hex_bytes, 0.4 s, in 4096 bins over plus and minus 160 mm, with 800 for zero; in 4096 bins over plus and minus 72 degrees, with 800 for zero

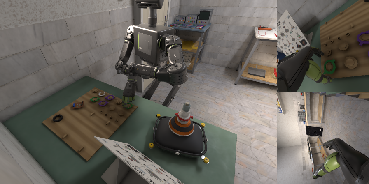R 261 477 863, 80 -34 50, 59 59 -55, 96, tips 15 -12 123, 21 106 124, 4 106 125, -13 107 122, -28 104 102. L -87 586 640, -1 100 -2, 29 2 96, 82, tips 15 2 124, 24 -95 126, 6 -95 125, -10 -40 66, -22 -39 59. Base. Camera 650, -2 62 78, 100 3 0

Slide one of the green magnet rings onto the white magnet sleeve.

8008008008008008000008008008008008008008008008008008008008008008008158148D78008008004F18017938007FF8727F7800872800800800800800800800800800800
